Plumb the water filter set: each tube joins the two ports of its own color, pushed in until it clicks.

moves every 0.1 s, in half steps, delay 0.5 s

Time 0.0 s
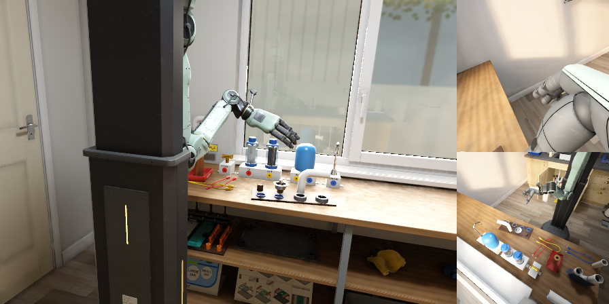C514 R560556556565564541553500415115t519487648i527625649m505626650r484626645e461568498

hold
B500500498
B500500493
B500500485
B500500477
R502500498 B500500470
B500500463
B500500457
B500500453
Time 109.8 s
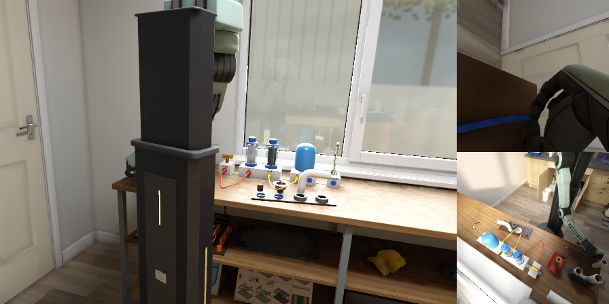C514 R380632635471586541419500442000t524546629i528564630m508552578r487550569e462578559

R500498500
hold
hold
hold
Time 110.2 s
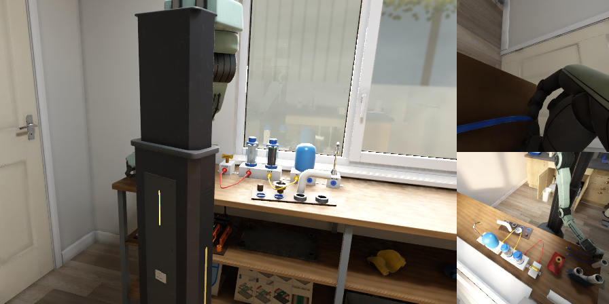C514 R380632635471586541419500442000t524546629i529564630m508554575r486551567e462578559

R508466499501510502500
R516432496503522503500
R526416494505526502500t501516491i499486492
R534414493507526502500t501519489i499484490
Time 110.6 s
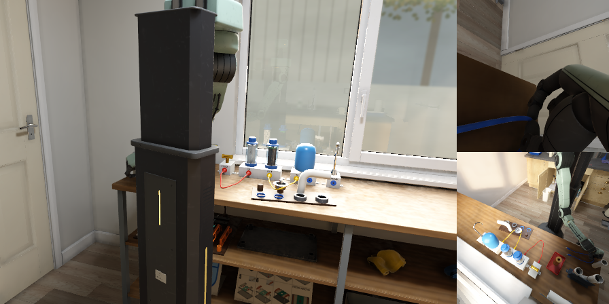C514 R380632635471586541419500442000t524546629i529564630m508554575r486552567e462578559

R542414492508526503500t502521487i501481487
R550416491508528503500t504524485i505478485
R560418490510528503500t504526483i505476483
R568420487510528503500t505527481i506475481
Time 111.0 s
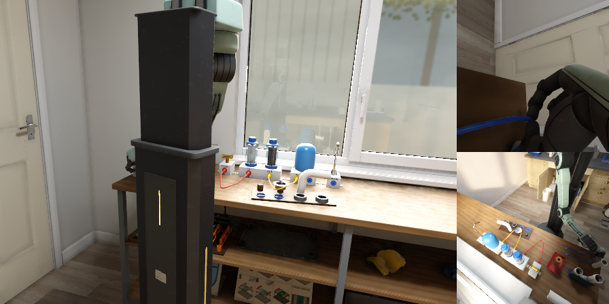C514 R381624635473586544414500449000t524546629i529564630m508554575r486552567e464580555

R574426486509528501500
R577432488508528499500
R582438490506528500500
R586442490506530500500
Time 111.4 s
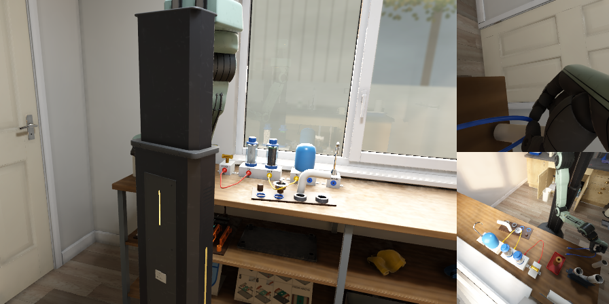C514 R392602633482582555405500470000t522546629i525564631m508554575r486552567e469585547

R589446491504532499500
R589448491502532499500
R593454496499532498500
R596460499499534498500
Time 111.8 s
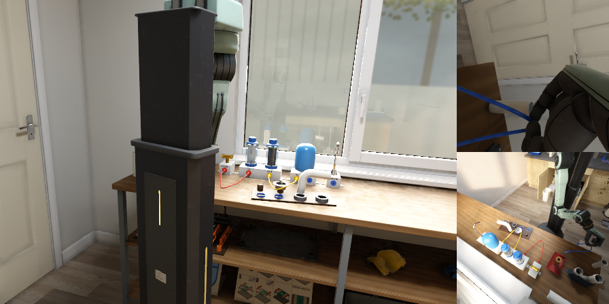C514 R410586630494577563400500490000t522546629i525564630m508554575r486552567e475588540

R598464505498534501500
R600470509497534503500
R602474514498534505500
R603478516498534505500
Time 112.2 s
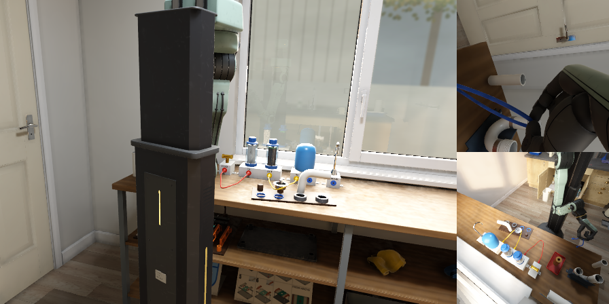C514 R430574628508576565401499514000t522546629i525564630m508554575r486552567e479590537

R605480515498534505500
R605480515498534505500
R606482515498532505500
R606486515500532504500
